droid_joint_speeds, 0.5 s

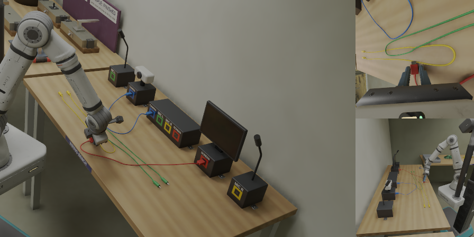R joints -36 16 131 51 49 -71, 283 324 24, -38 44 -81, 81 -26 -52, 23. Torso joints 373. Base. Camera 1174 -862 1027, -37 79 -49, 84 51 20

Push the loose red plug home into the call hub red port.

[-0.46, -0.27, 0.23, -0.58, -0.83, 0.69, 0.83, 0.000, 0.000, 0.000, 0.000]
